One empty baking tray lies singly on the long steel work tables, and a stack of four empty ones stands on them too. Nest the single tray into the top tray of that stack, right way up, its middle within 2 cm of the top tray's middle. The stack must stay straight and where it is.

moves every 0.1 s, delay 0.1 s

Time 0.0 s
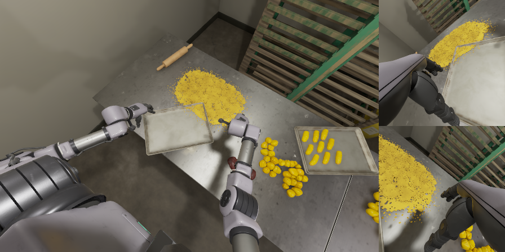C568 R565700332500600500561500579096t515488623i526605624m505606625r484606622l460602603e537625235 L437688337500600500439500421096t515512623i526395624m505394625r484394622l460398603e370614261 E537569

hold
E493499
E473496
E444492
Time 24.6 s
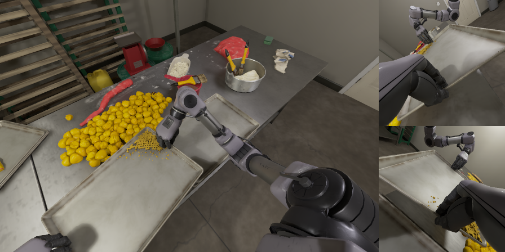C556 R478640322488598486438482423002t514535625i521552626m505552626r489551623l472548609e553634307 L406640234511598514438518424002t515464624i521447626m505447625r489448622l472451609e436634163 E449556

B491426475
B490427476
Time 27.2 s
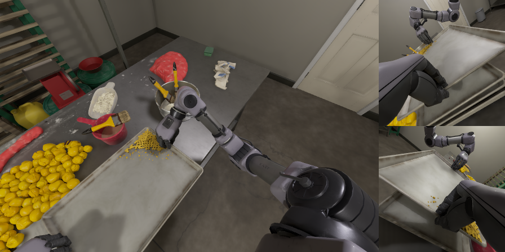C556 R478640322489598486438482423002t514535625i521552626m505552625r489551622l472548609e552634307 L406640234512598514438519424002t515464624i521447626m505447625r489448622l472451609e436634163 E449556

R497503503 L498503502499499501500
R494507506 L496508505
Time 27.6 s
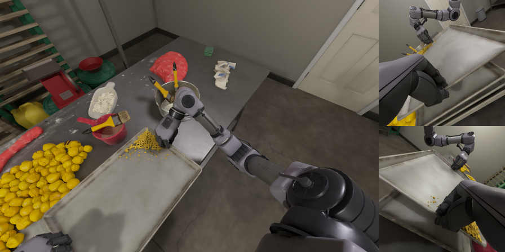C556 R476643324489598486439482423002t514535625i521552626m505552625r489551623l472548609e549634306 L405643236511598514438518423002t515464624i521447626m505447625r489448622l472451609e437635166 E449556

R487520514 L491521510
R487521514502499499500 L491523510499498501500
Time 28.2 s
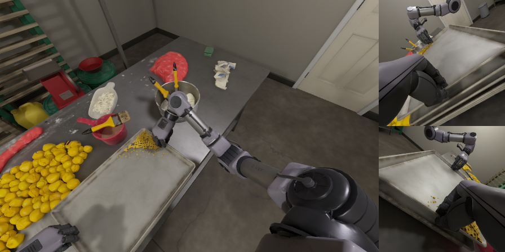C556 R469656331488598486441482421002t514535625i521552626m505552625r489551622l472548609e540634304 L401656241511598515440519422002t515464624i521447626m505447625r489448622l472451609e441637173 E449556

R499511501 L500511500499499501500t508462480m500511494
R500509501 L500509500
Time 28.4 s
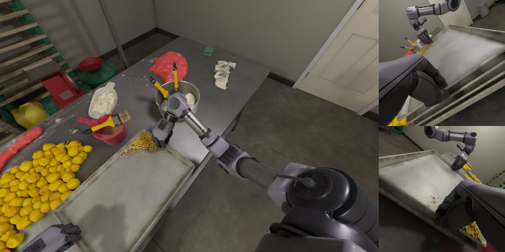C556 R469658331488598486441482421002t514535625i521552626m505552625r489551622l472548609e540634303 L401658241511598515440519422002t515464624i521447626m505447625r489448622l472451609e442638173 E449556

R500506500 L500507500
R500504500 L499504500
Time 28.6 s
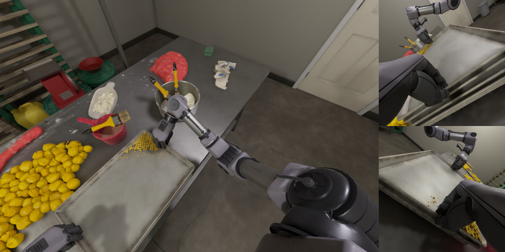C556 R469660331488598486441482421002t514535625i521552626m505552625r489551622l472548609e540635303 L401660241511598515440519422002t516464624i521448626m505447625r489448622l472451609e442638173 E449556

hold
hold
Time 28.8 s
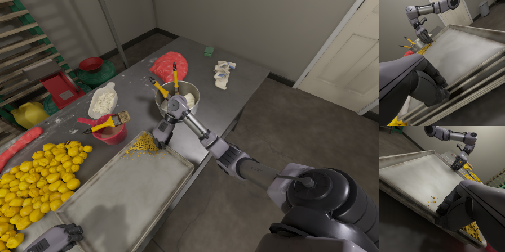C556 R469660331488598486441482421002t514535625i521552626m505552625r489551623l472548609e540635303 L400661241511598515440519422002t516464624i521447626m505447625r489448622l472451609e442638173 E449556

hold
R500503500500500500500t506541479i498476488m500489494l500501501 L500502500500500501500t504474489i499516493m500507496r500504498
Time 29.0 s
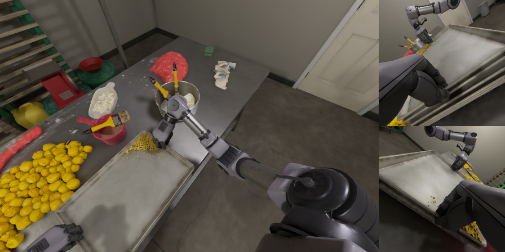C556 R469660331488598487441482421002t514535625i521552626m505552626r489551623l472548609e540635303 L400661241511598515440519422002t516464624i521447626m505447625r489448622l472451609e442638173 E449556

Rt504524490i499493497m500501498r500505500l498509502 Lt501494498i500504499m500502499r500501500
R501504499t501495499i501515501m500520501r498521501l495524502 L500502500t500501500i500499500m500499500r500499500
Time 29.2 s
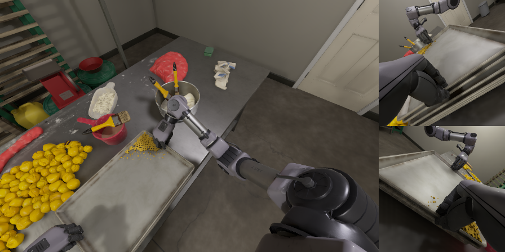C556 R469660332488598486441481421002t514536624i521553626m505553625r489552623l471551610e540635303 L400661241511598516440519422003t516465624i521447626m505446625r489448622l472451609e442638173 E449556

R500504499t501478500i502525499m500523501r498526500l495526500 L500502500l500499500
R499504498500500499500t500473501i503526498m500519500r498519499l496517499 L500502500500500500500t500499500i500499500m500499500r500499500l500498500
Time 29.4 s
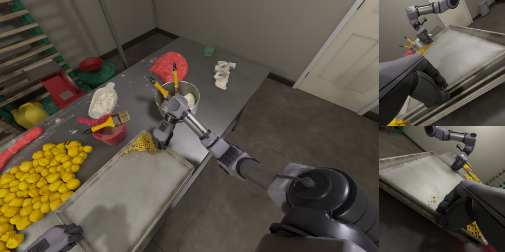C556 R469661332488598486441482421021t515530624i522564627m505568626r487569623l467569611e540635303 L400661241510598515440518422007t515468625i521447626m505446625r489447622l472451609e443638173 E449556

Rt500477500i502517499m500514499r499509498 Lt500498499i500498500m500498500r500498500
R500499501t500492499i501506499m500507499r500505499l499506499 L500499501t501501499i500496500m500496500r500496500l499496500
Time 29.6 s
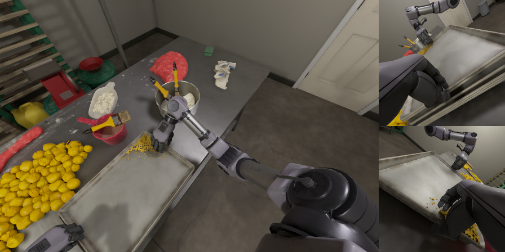C556 R469661331489598486441482421051t515513625i523580625m505577625r487577622l466575610e540635303 L400661241510598515440519422007t515468625i521446626m505445625r489447622l471450609e442638173 E449556

R501497501t501500500m500503500 L501498501t500505499i501491500m500492500r499491500l498490501
R501493500t500503500i500499500 L501493500t500508499i501488499m500490500r499488500l497487501
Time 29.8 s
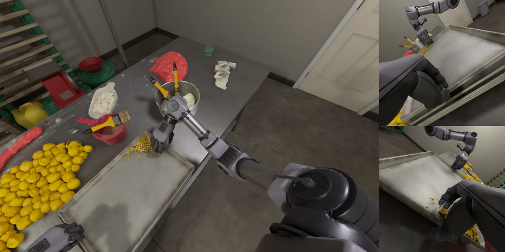C556 R469661331489598486441482421055t515511624i524581625m505581625r486580622l465579610e540635303 L400661241510598516440519422013t516470624i521442626m505442625r488443622l470446609e442638173 E449556

R501487500 L501488500t500511500i501488499m500489500r499488500l497485500
R501478499l500501500 L500478499t500510501i501489500m500489501r499490500l498489500
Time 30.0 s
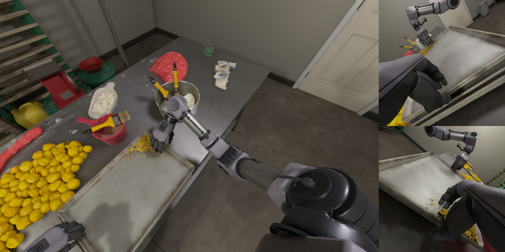C556 R469659331489598486441482421053t515513624i524580625m505581625r486580622l465580609e540635303 L401659241510598515440518422026t516476624i522434625m505435625r488434622l468437610e442638173 E449556

R502470498 L502470498t500510500i501489500m500489500r499489500l497487500
R504464496 L505464496t499509500i501489500m500489500r499488500l497488500
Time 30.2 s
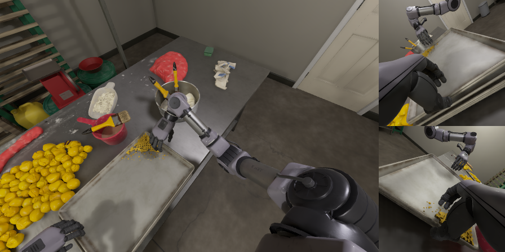C556 R470653331489598487441482421052t515513624i523580625m505580625r486580622l465581609e541634305 L401653240510598516440518422039t516482624i523427625m505428626r487428622l467429610e440637172 E449556

R507461494 L508462494l498490500
R509464493 L509463493t500502500
